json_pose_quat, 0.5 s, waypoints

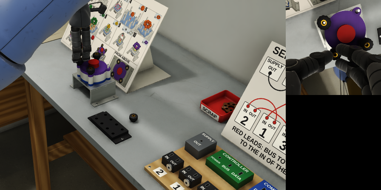R 593 14 134, 0 0 -100, -47 -88 -1, 4, tips 0 -12 175, 15 14 178, -15 15 178. Camera -158 -977 832, 60 57 -56, 71 -70 5
{"arm": {"position": [0.593, 0.014, 0.134], "rotation": [0.003, -0.970, 0.244, -0.001], "gripper": 0.004, "thumb": [0.000, -0.012, 0.175], "index": [0.015, 0.014, 0.178], "middle": [-0.015, 0.015, 0.178]}}

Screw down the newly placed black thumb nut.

{"arm": {"position": [0.594, 0.012, 0.132], "rotation": [0.003, -0.740, 0.672, -0.001], "gripper": 0.000, "thumb": [0.000, -0.006, 0.172], "index": [0.015, 0.006, 0.174], "middle": [-0.015, 0.006, 0.175]}}
